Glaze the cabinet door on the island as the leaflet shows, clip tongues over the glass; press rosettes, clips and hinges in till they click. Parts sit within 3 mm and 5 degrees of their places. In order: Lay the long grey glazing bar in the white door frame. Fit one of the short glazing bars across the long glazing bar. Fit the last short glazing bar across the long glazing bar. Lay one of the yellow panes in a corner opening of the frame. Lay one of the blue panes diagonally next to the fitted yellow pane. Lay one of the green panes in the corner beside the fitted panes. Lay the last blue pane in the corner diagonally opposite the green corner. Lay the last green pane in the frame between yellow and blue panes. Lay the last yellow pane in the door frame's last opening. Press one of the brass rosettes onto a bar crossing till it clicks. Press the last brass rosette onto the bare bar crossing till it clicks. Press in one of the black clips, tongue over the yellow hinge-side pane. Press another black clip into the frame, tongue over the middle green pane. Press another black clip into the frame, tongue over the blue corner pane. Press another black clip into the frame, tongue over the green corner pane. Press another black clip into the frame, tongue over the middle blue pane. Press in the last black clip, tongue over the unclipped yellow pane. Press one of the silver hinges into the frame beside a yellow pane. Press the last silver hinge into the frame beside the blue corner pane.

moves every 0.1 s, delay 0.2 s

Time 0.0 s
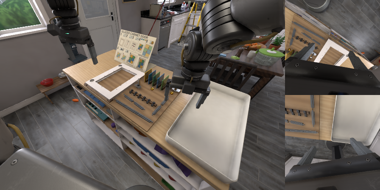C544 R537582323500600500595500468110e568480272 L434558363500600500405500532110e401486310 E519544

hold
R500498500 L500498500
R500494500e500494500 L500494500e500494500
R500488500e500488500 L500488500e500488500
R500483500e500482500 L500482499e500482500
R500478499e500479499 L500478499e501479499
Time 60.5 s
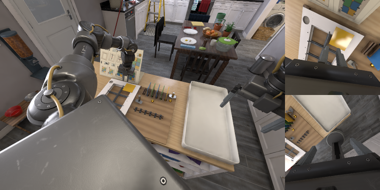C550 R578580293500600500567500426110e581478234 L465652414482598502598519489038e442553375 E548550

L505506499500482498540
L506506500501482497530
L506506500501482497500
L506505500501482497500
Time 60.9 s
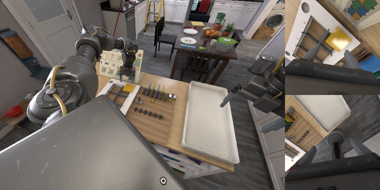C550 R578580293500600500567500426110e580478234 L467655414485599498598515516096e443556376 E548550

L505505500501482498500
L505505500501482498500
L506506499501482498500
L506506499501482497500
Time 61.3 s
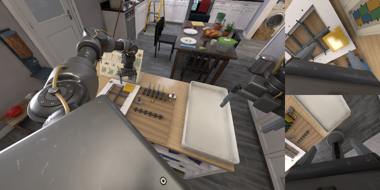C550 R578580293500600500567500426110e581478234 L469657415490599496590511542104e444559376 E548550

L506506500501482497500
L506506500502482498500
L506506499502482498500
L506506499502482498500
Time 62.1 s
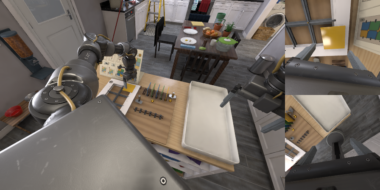C550 R578580293500600500567500426110e581478234 L474662415498600497556504583104e443564375 E548550

L505509500502485499500
L503508499501491500500
L501506499
L500504500
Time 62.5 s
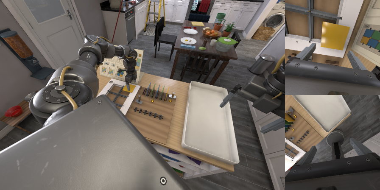C550 R578580293500600500567500426110e581478234 L476667415500600500535500594104e443566375 E548550

hold
hold
hold
hold
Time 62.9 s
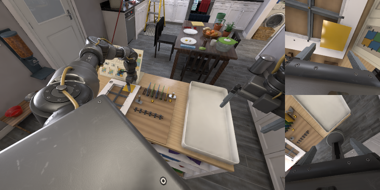C550 R578580293500600500567500426110e581478234 L476668415500600500534500594104e443566375 E548550

L499505500
L499511500501501500500
L499515500
L499515500
L500511500
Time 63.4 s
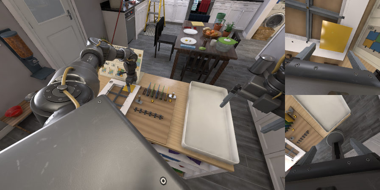C550 R578580293500600500567500426110e581478234 L476672415500600500535500594104e444569374 E548550

L501507500
L500503500
L500501499
hold
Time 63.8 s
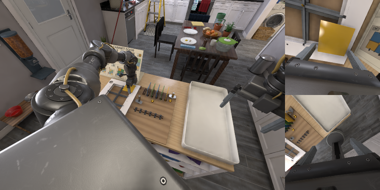C550 R578580293500600500567500426110e581478234 L476676415500600500535500594104e446571374 E548550

L500500500500500500460
L500500500500500500460
L500500500500500500460
hold
L500500500500500500460
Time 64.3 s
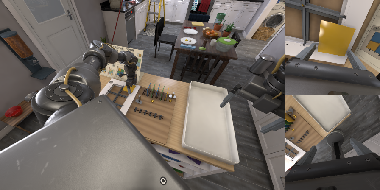C550 R578580293500600500567500426110e581478234 L476676415500600500535500594097e446571374 E548550

L500500500500500500490
L500500500500500499490
L500500500500500500490
L500501500500500500500
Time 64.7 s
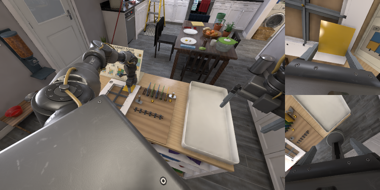C550 R578580293500600500567500426110e581478234 L476675415500600500535500594090e446571374 E548550

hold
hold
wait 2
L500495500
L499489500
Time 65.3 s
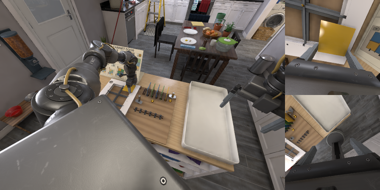C550 R578580293500600500567500426110e581478234 L476676415500600500535500594090e446571374 E548550

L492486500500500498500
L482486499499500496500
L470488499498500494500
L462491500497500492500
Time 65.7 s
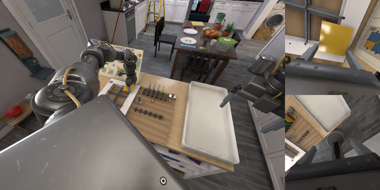C550 R578580293500600500567500426110e580478234 L474671415502600500535499594090e439568373 E548550

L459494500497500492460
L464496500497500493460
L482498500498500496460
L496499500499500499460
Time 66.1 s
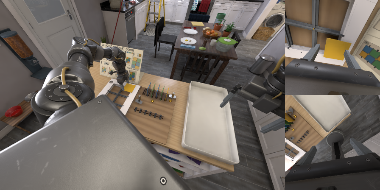C550 R578580293500600500567500426110e581478234 L458668415512599496535499594080e426565370 E548550

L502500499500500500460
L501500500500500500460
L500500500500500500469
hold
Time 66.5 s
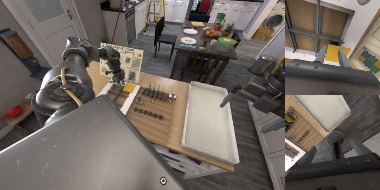C550 R578580293500600500567500426110e580478234 L455668415515599495535500594024e425565370 E548550

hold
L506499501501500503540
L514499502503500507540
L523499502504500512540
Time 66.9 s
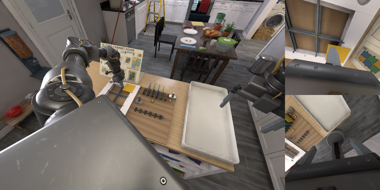C550 R578580293500600500567500426110e581478234 L456668415514599495535500594000e426565370 E548550

L527500503505500516540
L529500504506500517540
L527500504506500516540
L522501503505500512540
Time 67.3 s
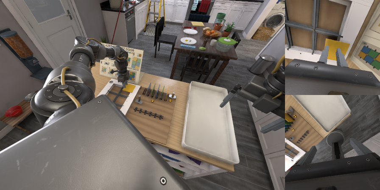C550 R578580293500600500567500426110e581478234 L465668416496600501535500594040e439566374 E548550

L516503502504500509540
L508505501502500505535
L502505499500500502500
L499504499
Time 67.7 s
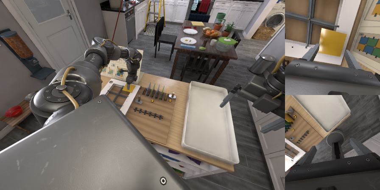C550 R578580293500600500567500426110e580478234 L474669417479598508535500594104e452569375 E548550

L500502500
hold
hold
hold
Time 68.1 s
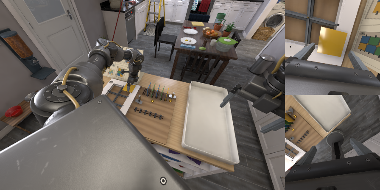C550 R578580293500600500567500426110e581478234 L474670417479598507535500594110e454569375 E548550

hold
L500505500
L501510500
L501512499
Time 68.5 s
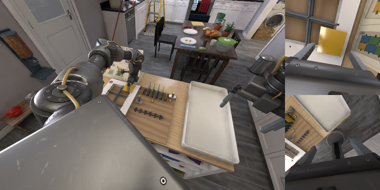C550 R578580293500600500567500426110e581478234 L474671417479598508535500594110e454570375 E548550

L501512500
L501509502
L502506504
L502502505
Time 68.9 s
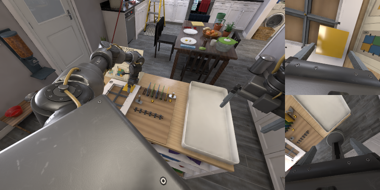C550 R578580293500600500567500426110e581478234 L474675417479598507535500594110e456573374 E548550

L502500505
hold
L501500501
hold
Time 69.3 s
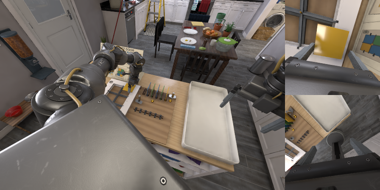C550 R578580293500600500567500426110e581478234 L475676420479598507535500594110e459574374 E548550

L500500500501500500460
L500500500501500500460
L500500500500500500460
L500500500500500500460
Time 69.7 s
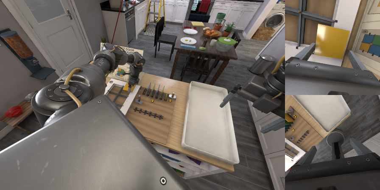C550 R578580293500600500567500426110e581478234 L475676420479597508535499594092e459574374 E548550

L500500499500500500490
L500500499500500500490
L500500500500500500490
hold
hold
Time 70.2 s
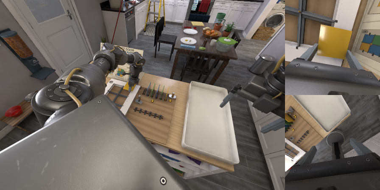C550 R578580293500600500567500426110e581478234 L475676420479597508535500594090e459574374 E548550

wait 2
L500495500
L499491499
L491487498499500498500
L481487497498500496500
L472488496498501494500
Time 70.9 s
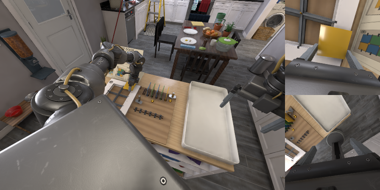C550 R578580293500600500567500426110e580478234 L472673419481598507535500594090e455572374 E548550

L466491494498501493500
L462493494497501492500
L463494494497501492500
L465496495497501493500
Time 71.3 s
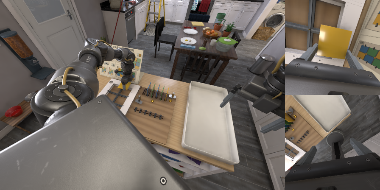C550 R578580293500600500567500426110e581478234 L460669417490599505536499593090e437567373 E548550

L469498495498501494500
L476502496498500495500
L484505497499500496500
L492507499
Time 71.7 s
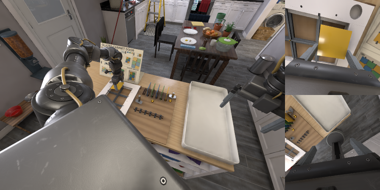C550 R578580293500600500567500426110e581478234 L447669415499600501537499593090e424565369 E548550

L497506500
L501504500
hold
L500500500
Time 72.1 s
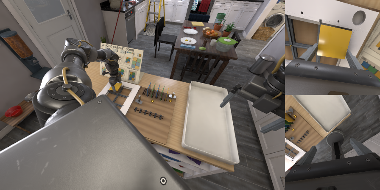C550 R578580293500600500567500426110e581478234 L445672415501600501537499593090e423566369 E548550

hold
hold
hold
hold
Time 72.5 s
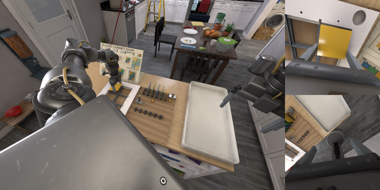C550 R578580293500600500567500426110e581478234 L445672415501600501537499593090e423566369 E548550

hold
L500501498
L499504498500501501500
L499505499
L500504502
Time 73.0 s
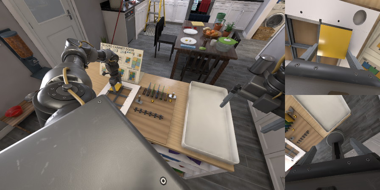C550 R578580293500600500567500426110e581478234 L445673415500600501538499593090e423567369 E548550

L501503502501500500500
L501504501
L501503499
L500502499e502497501
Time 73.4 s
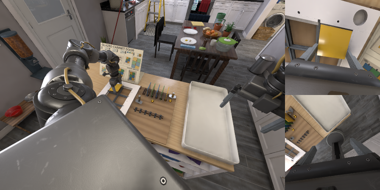C550 R578580293500600500567500426110e580478234 L445675415500600502538498593090e424568369 E548550

L498502499e501498501
L497501500
L496500500
hold
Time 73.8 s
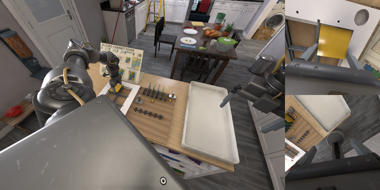C550 R578580293500600500567500426110e581478234 L444676415500600502538498593090e425568369 E548550

hold
hold
L498499500
L498500501
hold
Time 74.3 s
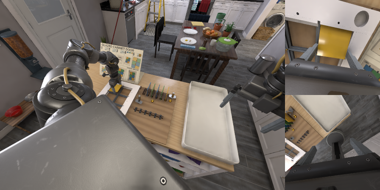C550 R578580293500600500567500426110e580478234 L444675415500600502538498593090e424567369 E548550

hold
hold
L498500500500500501510
L498500500500500501506
hold
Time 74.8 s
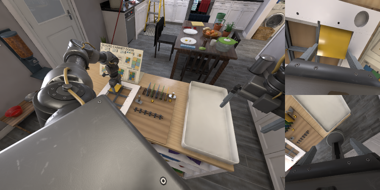C550 R578580293500600500567500426110e580478234 L444676416500600502537498593090e425568369 E548550

L500499500
hold
hold
hold
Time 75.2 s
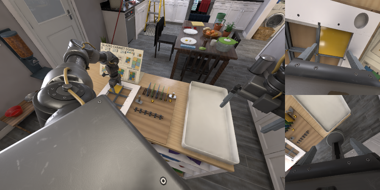C550 R578580293500600500567500426110e581478234 L443676416500600501537499593096e425568369 E548550

L500500500
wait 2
L500499500
L500493500
L502486499500501500500
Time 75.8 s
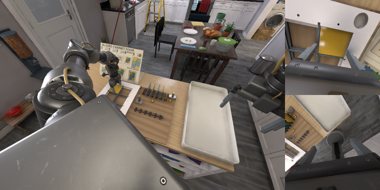C550 R578580293500600500567500426110e581478234 L443675416500600502537499593096e425568369 E548550

L510484498500506500500
L518484496500512500500
L524486496500516500500
L528488496500517500500
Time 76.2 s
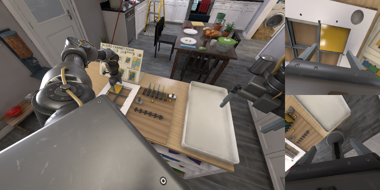C550 R578580293500600500567500426110e581478234 L447669415500600502546499589096e424564369 E548550

L529490496499518500500
L529491495499519500460
L529491495500519500460
L528491495500518500460
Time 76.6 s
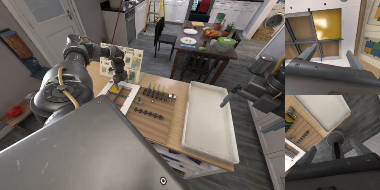C550 R578580293500600500567500426110e580478234 L459665413500600501567499574096e428563371 E548550

L529491495500518500460
L529491495499518500460
L529491496499518500470
L528491496500518500500e518492505
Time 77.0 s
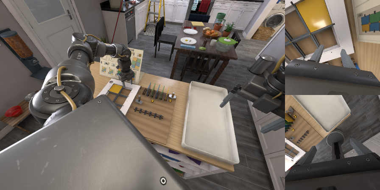C550 R578580293500600500567500426110e581478234 L471661411500600501585499553042e434561373 E548550

L528491495500518500500e518494505
L528491495500518500500e518496504
L528492495500518500500e519497504
L529491496500518500500e522493504
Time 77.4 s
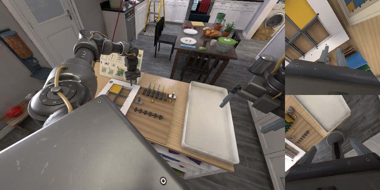C550 R578580293500600500567500426110e580478234 L483657409500600500596499529026e441559375 E548550

L529491495500518500500e522495504
L529491495500518500500
L528493495500518501500
L528492496500518500500
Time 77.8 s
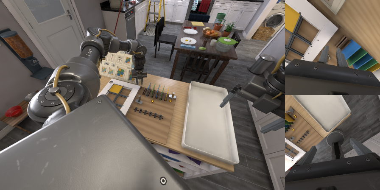C550 R578580293500600500567500426110e581478234 L495654408501600500600499502026e450557376 E548550

L529493496500518500500
L527494495500518500500
L523498496500515500500
L517501497500511500500
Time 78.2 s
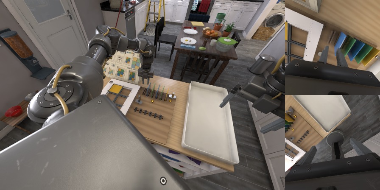C550 R578580293500600500567500426110e581478234 L507651406500600500597500475026e460556377 E548550

L510504498500506500500
L503505499
L500504500
L499502500500500500500
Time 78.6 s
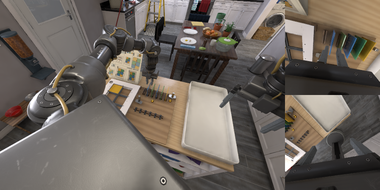C550 R578580293500600500567500426110e580478234 L512653405500600500594500465026e465556377 E548550

hold
hold
hold
L500505502
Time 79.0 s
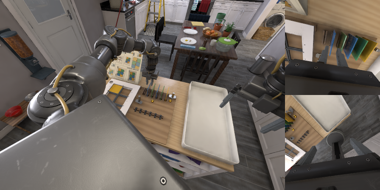C550 R578580293500600500567500426110e581478234 L512653405500600500594500465026e465557377 E548550

L499511504
L499515503
L499516501
L500513500
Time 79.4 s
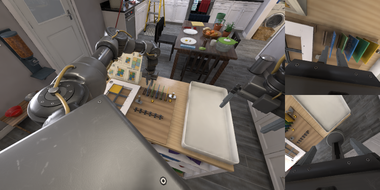C550 R578580293500600500567500426110e581478234 L512657406500600500594500465026e467559376 E548550

L500508500
L500504500
hold
hold
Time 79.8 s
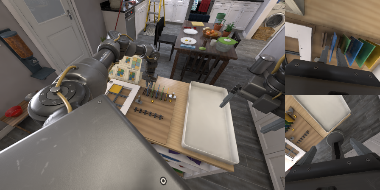C550 R578580293500600500567500426110e581478234 L512661406500600500594500465026e468562376 E548550

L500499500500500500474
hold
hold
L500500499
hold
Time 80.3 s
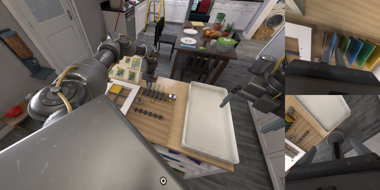C550 R578580293500600500567500426110e581478234 L512661406500600500594500465004e468562376 E548550

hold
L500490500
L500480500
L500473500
